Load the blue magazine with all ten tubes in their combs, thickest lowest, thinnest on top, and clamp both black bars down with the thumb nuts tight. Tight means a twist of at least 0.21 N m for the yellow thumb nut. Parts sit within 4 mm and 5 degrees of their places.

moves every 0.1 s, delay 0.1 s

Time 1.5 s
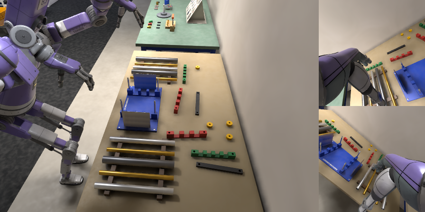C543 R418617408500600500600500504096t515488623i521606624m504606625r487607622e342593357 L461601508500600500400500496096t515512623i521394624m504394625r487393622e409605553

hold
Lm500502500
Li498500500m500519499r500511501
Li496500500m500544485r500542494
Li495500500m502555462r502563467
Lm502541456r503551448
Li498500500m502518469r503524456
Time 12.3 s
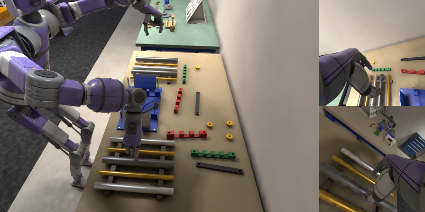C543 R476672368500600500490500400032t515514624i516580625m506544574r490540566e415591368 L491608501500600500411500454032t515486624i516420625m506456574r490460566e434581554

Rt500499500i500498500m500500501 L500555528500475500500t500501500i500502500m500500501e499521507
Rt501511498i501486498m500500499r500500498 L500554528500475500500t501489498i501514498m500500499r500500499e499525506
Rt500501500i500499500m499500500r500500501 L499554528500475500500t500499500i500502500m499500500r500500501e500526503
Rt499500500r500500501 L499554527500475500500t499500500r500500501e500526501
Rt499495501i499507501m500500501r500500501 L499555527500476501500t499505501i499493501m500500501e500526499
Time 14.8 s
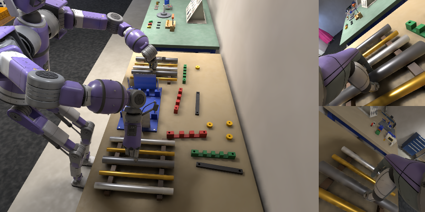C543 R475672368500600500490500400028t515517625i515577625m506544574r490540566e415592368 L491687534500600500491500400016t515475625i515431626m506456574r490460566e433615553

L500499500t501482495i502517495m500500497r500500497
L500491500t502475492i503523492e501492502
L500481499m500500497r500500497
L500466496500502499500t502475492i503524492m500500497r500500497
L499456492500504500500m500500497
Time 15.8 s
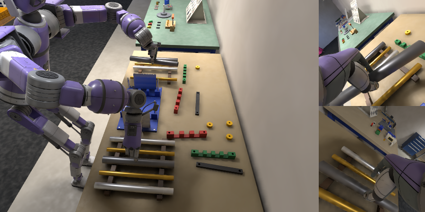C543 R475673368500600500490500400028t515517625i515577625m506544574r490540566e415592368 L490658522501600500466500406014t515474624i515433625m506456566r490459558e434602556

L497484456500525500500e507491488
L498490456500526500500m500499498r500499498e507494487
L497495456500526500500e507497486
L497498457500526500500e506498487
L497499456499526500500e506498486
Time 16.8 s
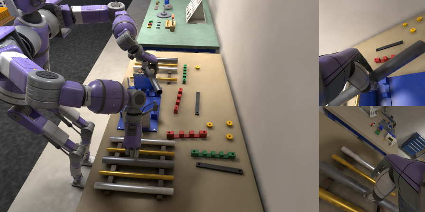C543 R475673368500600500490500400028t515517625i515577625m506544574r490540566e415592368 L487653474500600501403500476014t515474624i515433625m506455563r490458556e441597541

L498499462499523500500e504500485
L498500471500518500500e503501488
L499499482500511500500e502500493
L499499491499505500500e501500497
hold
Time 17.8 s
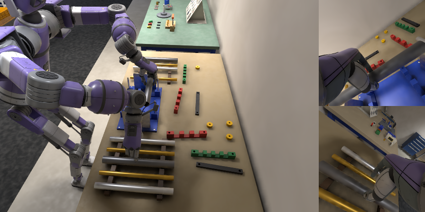C543 R475673368500600500490500400028t515517625i515577625m506544574r490540566e415592368 L486654457500600500400500509014t515474624i515433625m506455563r490458556e443597533

R500524499 L499525501499501500500
R500526499t500504500i500497500e505512506 L500531500e498515499
R500523500t500506500i500495500e504510506 L500534500e498516497
R499519500t500506500i500495500e503509504 L500536500e498518496
R499511500t500505500i500495500e501505502 L500533500e498518496
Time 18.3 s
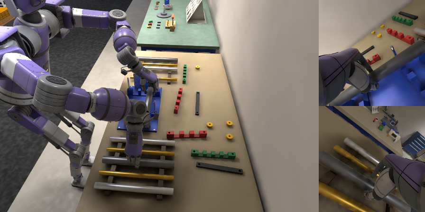C543 R475686368500600500490500400022t515521625i515573626m506544574r490540566e417598371 L486670458500600500401500510014t515474624i515433625m506455563r490458556e442605533

Rt500505500i500495500 L499527500e498515496
Rt500504500i500495500 L499517500
R500500500t500505500i500494500 L499511500
Rt501508498i501491498m500500499r500500499 L501506500
Rt502517495i502483495m500500497r500500497 L500505500
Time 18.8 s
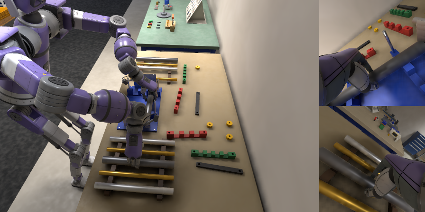C543 R475687368500600500490500400016t515525625i515569626m506544574r490540566e417600372 L486681458500600499401500510014t515474624i515433625m506455563r490458556e441612531

Rt502524491i503476491
Rt502524492i503477492m500500497r500500497
Rt503525492i504476492m500500497r500500497 L500499500t501475492i504524491m500500499r500499500
Rt503525492m500500497
Rm500500497r500500497
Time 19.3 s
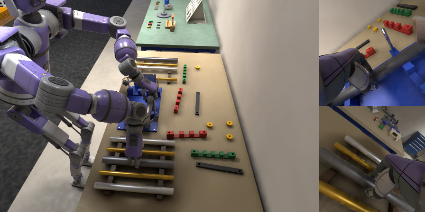C543 R475688368500600500490500400014t515526624i516567625m506544570r490540562e418600372 L486683458500600499401500510014t514474624i515433625m506455563r490457556e441613531

R500500500 L500501500
Rt502525492m500500497r500501497 L500504500
L500506500
R500498500m500500497r500501498 L500506500t501481494i503518494
R500490500 Lt500493499i501506499
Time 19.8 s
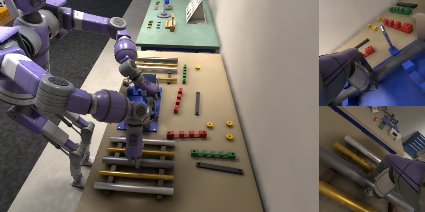C543 R475687368500600500490500400014t515527624i516567625m506544566r490541558e418600372 L486685458500600499401500510014t514474624i515433625m506455562r490457556e441614531

R500480501500499499500m500501498r500501498 L500501500t500501500i500499500
R500466504500498499500 L499500500t500501500i500499500
R500454509500496500500e493474492 L499498500t500501500i500498500
R500450516500492501500e492471493 L499490500t500502500i500498500
R499452524500488501500e493473495 L500479501t500504500i500496500
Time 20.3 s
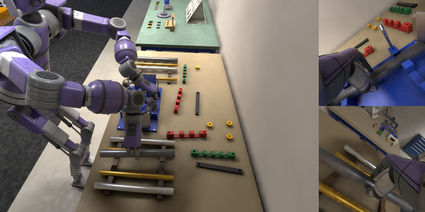C543 R475671371501600500495500400014t515527624i516567626m506545563r490542556e415592368 L486685457500600499401500510018t514476625i514430625m506455562r490457556e441615531

R498460533500484501500e496477499 L500465502i500498500m500501503r500501502
R499467541500480500500e500482503 L500453504500499500500m500501507r500501505
R500476548501477500500e503484506 L502446514500495500500t501500500m500502507r500501505e502469514
R499487550501475501500e506489509 L501452527501490501500t501501500i501498500m500501507r500501505e499472519
R499491554500473500500e509491512 L504464543500483500500t501503500i501496500m500500502r500501505e494479527
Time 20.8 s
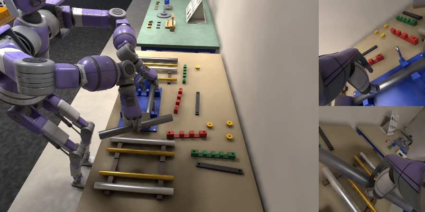C543 R475654391500600500531500405014t515527624i517567626m506545563r490542556e413581368 L486662462501600499400501505022t515479625i515428625m506457569r490458560e442604535

R499497555500473500500e511495514 L504484557500478500500m500500502r500501504e490491532
R499499554501474500500e512497516 L505499563500476500500i500498500m500499503r500501503e487499534
R499500554501474500500e512497517 L505508564501475501500e485504533
R499500553500474500500t504525492m500500499r500501500e512498518 L504511562501476501500e485504528
R498500554500473500500e513499520 L505511563501476500500e484503528
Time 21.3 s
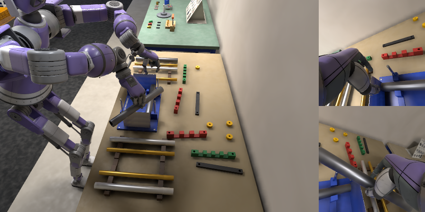C543 R475653421500600500573500432014t515527624i517567626m506545563r490542556e419578376 L488657493500600499407500464027t515482625i515424625m506456574r490460565e436599552

R499500554501473500500e512499520 L504512563501476500500e484504525
R499500553501473500500e512499521 L504512563500476500500e484504523
R499500550501475500500e511499521 L505510562500476500500e484503520
R499500548500477500500e510501521 L504512563501476500500e485504518
R499499536500482500500e507501516 L505511561501476500500e488502514
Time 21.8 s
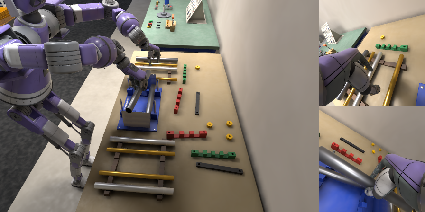C543 R474653450500600500597500475014t516527624i517568626m506545562r490543556e426577388 L491664527500600499432500427027t515482625i515424625m506456574r490460566e427601566

R499500524501488500500e504501509 L504512563500476500500
R500498511501494500500 L505510563500476500500
L504510560501477500500
L504510556501478500500
L504509550500481500500
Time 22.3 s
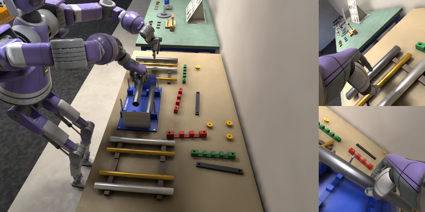C543 R474653459499600500600501491014t516527624i517568626m506545562r490543556e429578393 L493670562500600500471500404027t515482625i515424625m506456574r490460566e421603572

L503506537500486500500
L501504524501491500500
R500499500 L501501511501496499500
hold
L500500500
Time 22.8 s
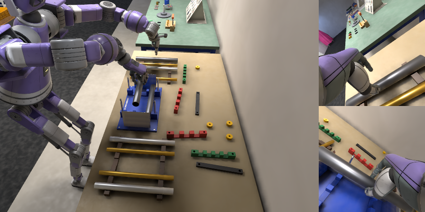C543 R474653459499600500600501491014t516527624i517568626m506545562r490543556e429578393 L495672576500600500490500400027t515482625i515424625m506456574r490460566e421605572

hold
R500500500 L500502499
R500507500499501500500 L500509499
R500516500498502500500 L500517499
R500525500 L500524499500499500500e505507494
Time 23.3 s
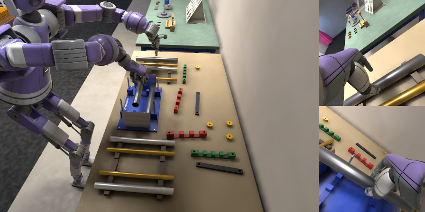C543 R474656459499600499599501490014t516527624i517568626m506545562r490543556e429578394 L495675576500600500490500400027t515482625i515424625m506456574r490460566e422606571

R500530500e505517507 L500527499t500496500i500503500
R499534500500501500500e505520507 L500524499t500494500i500505500
R500534500e504522506 L500518500t500494500i500505500
R499533500e503522505 L500511500t500495500i500505500
R500526500500500499500e502517505 Lt500495500i500505500
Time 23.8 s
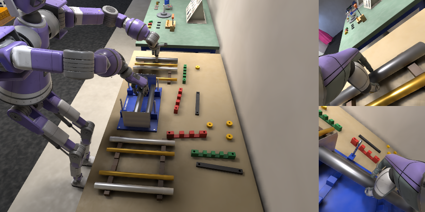C543 R474674459499600498599501488014t516527624i517568626m506545562r490543556e432589397 L495687576500600500491500400019t515477625i515429625m506456574r490460566e424611568

R500518500e501512504 Lt500495500i500505500
R500510500e501507503 Lt500499499i500502499
R500505500 Lt500491497i501510497m500500499r500500499
R500505500 Lt501482494i502519494m500500497r500500497
L500500500t502476492i503524492
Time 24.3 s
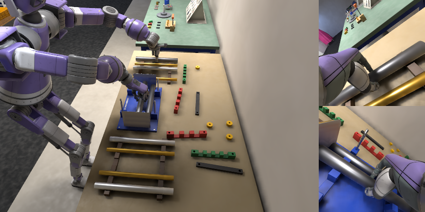C543 R474682459500600498599500488014t516527624i517567626m506545562r490543556e432595399 L495688576500600500491500400015t515474624i515431625m506456574r490460565e424611567

Lm500500497r500500497
Lt502477493m500500497r500500497
Lm500500497
L499498500m500500497r500500497
R500502500 L499491500
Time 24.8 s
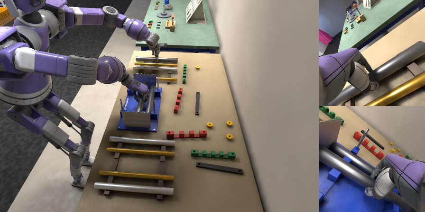C543 R474683459500600498599500488014t516527624i517567626m506545562r490543556e432596399 L495688576500600500491500400014t515473624i515432625m507456569r490459560e424611567

R500504500 L500480499m500500497r500499497
R500505499 L500466497500501500500
R500506499t503519495i501481494 L498455493500503500500m500500497
R500504500t501507499i500494499 L496452487500506500500m500500497r500499499
Rt500499500i500501500 L494453480500508500500e494479510
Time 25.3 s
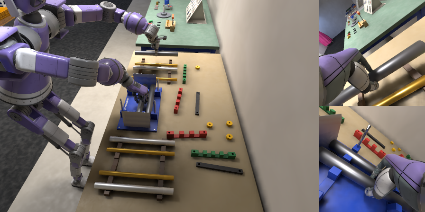C543 R474685459500600498599500488015t515526624i516567625m506545562r490543556e432598400 L494672573501600500488500401014t515473624i515432625m507456565r490458557e422606571

Ri501502500 L492460471500511501500
R499499500t501499500i501502500 L490465463500514501500m500499499r499499499
R500491499t501499500i501503500 L488474457500517500500
R500481497t501497499i501505500 L487482453500518500500
R500470490500498500500t500496500i500503500m500500501r500499501e496476486 L486490451500519501500e503495497
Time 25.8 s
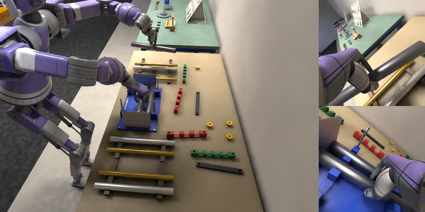C543 R474683459500600498599500488019t516523625i517570626m506545562r490543556e432597399 L489654555501600500463501407014t515473624i515432625m507455562r489457556e418598576

R500463480500495500500t499500500i499499500m500499506r500498505e490468475 L486496449500520501500e506496495
R500464465500493501500m500500507r500499505e482470461 L486499450499519500500e507499493
R501469453501491501500i499498500m500500506r500499505e473475451 L485500449499519500500e510501490
R501477446501490500500i499499500m500500506r500499505e467481449 L486500450500519501500e512501488
R501480443501489500500r500499505e460491447 L486500449500520501500e513501487
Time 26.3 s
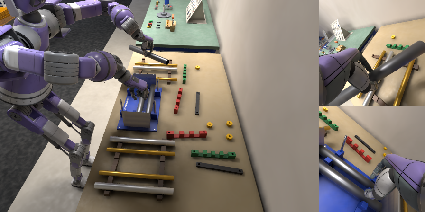C543 R474665441500600499600500500020t515523625i516571626m506544570r490541561e425583383 L481652528501600500432501426014t515473624i515432625m507455562r489457556e421597573

R501482443500489501500m500500502e457498451 L486499450499520500500e514499484
R501482442500489501500m500500502e454502455 L486499450499519500500
R501482442501489500500e455503463 L486499450499519500500
R501482444501489500500e459505471 L486500451500519500500
R501483448500490500500e464507478 L486500451500520500500
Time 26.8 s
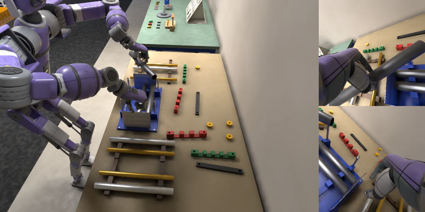C543 R475655410500600500598500521019t515523625i515570626m506544574r490541566e401582357 L473652500501600500410501456014t515473624i515432625m507455562r489457556e430597563

R501487454500491500500 L485501450500520501500
R501490467500493500500 L486500450499519501500
R501494479499495500500 L486500451499519500500
R500496490 L487499454499518500500e512500472
L488500457500517500500e511499472
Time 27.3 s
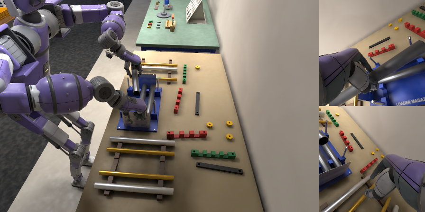C543 R475649391500600500594500533019t515523625i515570626m506544574r490541566e387584350 L465653473500600499400500492014t515473624i515432625m507455562r489457556e438599548

R500500500 L491500467500513500500e508500479
L494499479499508500500e504500487
L497498490499504500500
L499499498
hold
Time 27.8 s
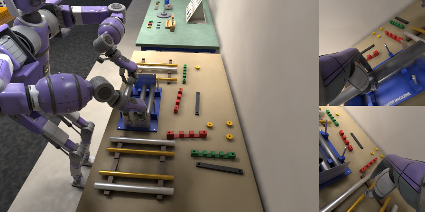C543 R475649391500600500594500533019t515523625i515570626m506544574r490541566e387584350 L461653460500600499400500509014t515473624i515432625m507455562r489457556e442598538

L500499500
L500500500
L500507500501501500500
L500515500502501500500
L500524499502501500500t501477493
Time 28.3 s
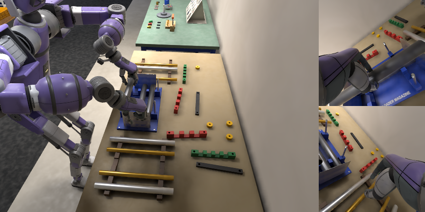C543 R475649391500600500594500533019t515523625i515570626m506544574r490541566e387584350 L461656460500600500400500510014t515473624i515432625m507455562r489457556e442599538

L500531499
L500534500501500499500e499517495
L500535501e498517495
L500532500e497517497
L499529500e497515497
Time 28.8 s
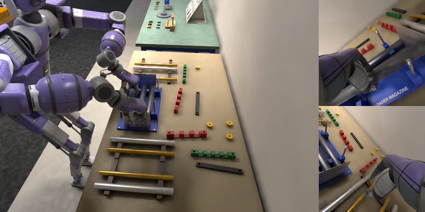C543 R475649391500600500594500533019t515523625i515570626m506544574r490541566e387584350 L462674460501600502401500510014t515473624i515432625m507455562r489457556e441608536

L499519500
L500510500
L500505500
L500504500
L500502500
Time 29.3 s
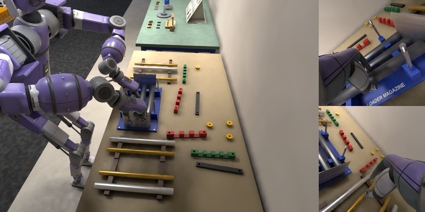C543 R475649391500600500594500533019t515523625i515570626m506544574r490541566e387584350 L461682460501600502401500510014t515473624i515432625m507455562r489457556e440614534

hold
hold
R501500504500493500500 L500504500
R503501509500484500500 L500509500t501483495i503517495
R506502514500473500500 L500507500t500494499i501506499
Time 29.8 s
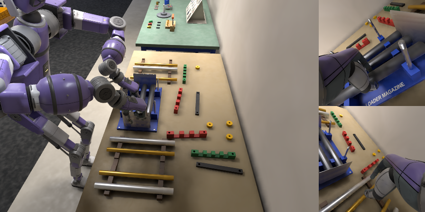C543 R475649392500600500591500541019t515523625i515570626m506544574r490541566e388584350 L461684460501600502401501510014t515473624i515432625m507455562r489457556e440615534

R507503519500464501500 L500502500t500501500i500499500
R508503523500458501500 Lt500501500i500499500
R510504526500454500500e538512523 L500498500t500501500i500498500
R510503525501455499500e541511528 L501492500t500502500i500498500
R508502523501459500500e537510531 L501484501t500500499i500500499
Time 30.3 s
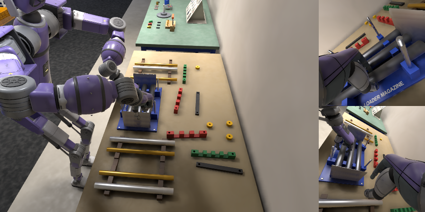C543 R480651404499600499540501591019t515523625i515570626m506544574r490541566e402589357 L461685460501600502401501510018t515476624i515430625m507455562r489457556e439616534

R505502517500469500500 L507473504500501501500t500501500i500501500m500501502r500501502
R504501511500479500500 L516463507499503501500m500501506r500501505e502473514
R502501506500489500500 L524458510499505500500m500502507r501503507e501468519
L531455512499506500500m500501507r501502507e498470522
L530459513499506501500m500500506e496474520
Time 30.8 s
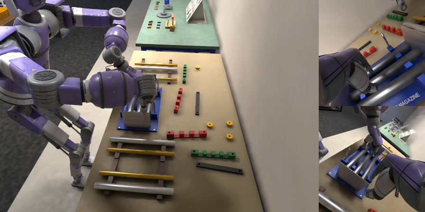C543 R482651411499600500499500600019t515523625i515570626m506544574r490541566e416593370 L470667463501600501401501516018t515477624i515430625m507457568r490459562e440605540

L527463512499505500500m499499504r500500503e496477515
L520473508500504500500m499500502
L514482505500503500500m500500502
L507491503
Lm500499501
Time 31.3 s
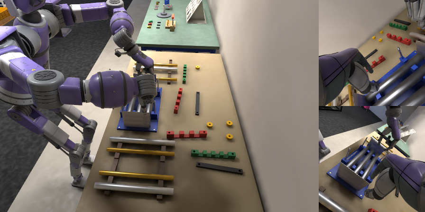C543 R482652411499600500499500600019t515523625i515570626m506544574r490541566e416593370 L481651468500600500403500523018t515477624i515430625m506457574r490460566e439595547

R500500500
hold
hold
B507500500
B520500500
B535500500
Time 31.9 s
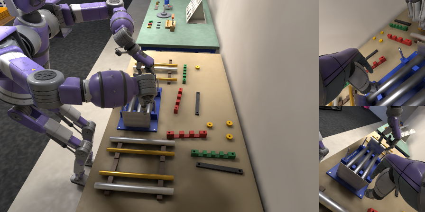C543 R483651410500600500499500600019t515523625i515570626m506544574r490541566e417593370 L482651468501600500403501523018t515477624i515430625m506456574r490460566e440594547

B547499499
B555499499
B557499499
B554500500
B547500500
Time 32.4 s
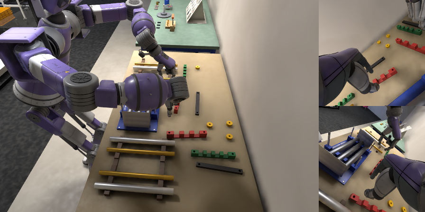C543 R511652407499600500499500600019t515523625i515570626m506544574r490541566e442593367 L511651464500600500403500524018t515477624i515430625m506456574r490460566e465594544

B535500500
B520499499
hold
hold
hold
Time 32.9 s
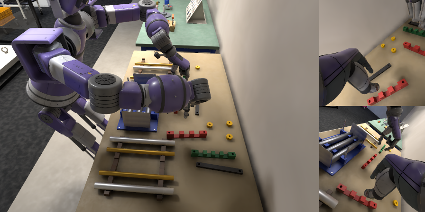C543 R524652405499600500499500600019t515523625i515570626m506544574r490541566e458593365 L524652463500600500403500524018t515477624i515430625m506456574r490460566e481594542

hold
hold
hold
hold
hold
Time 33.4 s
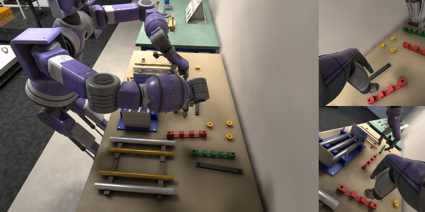C543 R524652405499600500499500600019t515523625i515570626m506544574r490541566e458593365 L523651463500600500403500524018t515477624i515430625m506456574r490460566e481594542

hold
R501507500 L501507500
R501516500 L501516500
R501527501 L500527501
R502534501 L501534501
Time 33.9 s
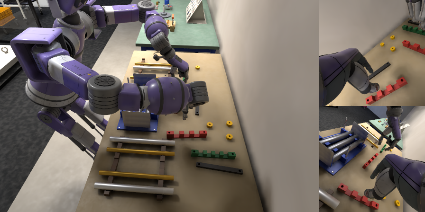C543 R524656406499600500499500600019t515523625i515570626m506544574r490541566e458595365 L524656463500600500403500524018t515477624i515430625m506456574r490460566e481596542

R502537501 L501537501e500518496
R502536501 L501536501500499500500e500516495
R501527501 L501528501
R501516501500499499500 L501517500
R500509501 L500509500
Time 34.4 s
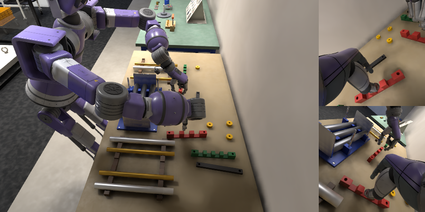C543 R525673406499600500499500600019t515523625i515570626m506544574r490541566e460604369 L524674463500600500403500523018t515477624i515430625m506456574r490460566e481605540

hold
R500500499
hold
R500501500 L500501500
R500508500 L500508500
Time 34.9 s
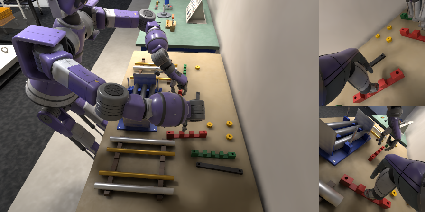C543 R525675406500600500498500600019t515523625i515570626m506544574r490541566e460606370 L524675463500600500403500523018t515477624i515430625m506456574r490460566e481607540

R500517499e503506506 L499517500
R500525499 L499524500
R500527500t500503500i500496500 L500527500t500497500i500502500
R499525500t500506500i500494500 L500524500t500495500i500504500
R500517500i500494500 L500518501t500495500i500504500
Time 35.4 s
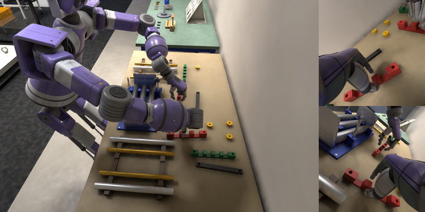C543 R525686406500600500498500600017t515524625i515569626m506544574r490541566e462611373 L524686463500600500403500523017t515475624i515431625m506456574r490460566e480613538

R501509500t500505500i500494500 L500510500t500495500i500504500
R500504500t500505500i500494500 L500503500t500496500i500504500
R500501500i501493500 Lt500496500i500505500
Rt500501499i500497499 Lt500496500i500505500
Rt501510497i502488496m500500499r500500499 L500501500t500499500i500501500
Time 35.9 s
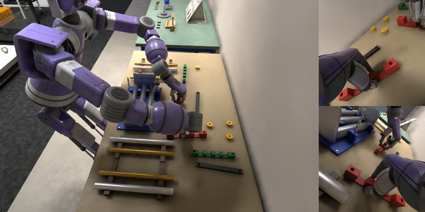C543 R525690406500600500498500600008t515530625i515562627m506544574r490541566e462614375 L524689463500600500403500523008t515469625i515436626m506456574r490460566e479616538

R500500500t502521493i503479492m500500497r500500497 L500500500500501500500t501490497i502510497m500500499r500500499
R498493503500501500500t503528489i505474488 L500493500500506500500t502480493i503519493m500500497r500500497e502491504
R496485507m500500497r500500497 L499484500500512500500t503474489i505526489
R492473512500501500500t503528489i505474488m500500497r500500497e494479484 L499472501500520500500m500500497r500500497
R489464517500502500500m500500497 L498464503500526500500t502475490i505526489m500500497r500500497
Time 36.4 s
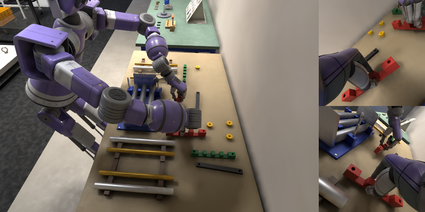C543 R524686408500600500499500600006t515531624i516560625m506544571r490541562e461612372 L524685463500600500407500536004t516466624i515438625m506456572r490460563e480612540

R486457522500503501500m500500497r500500497 L496459506500531501500m500500497
R483455526500503501500 L493460508500535501500m500500497r500500497
R482457527501503500500m500500497r500501497e492473487 L493464510500534500500
R482459528501503500500e494473491 L492466511500533500500m500500497r500499497
R483466526501503500500 L490470512500531501500
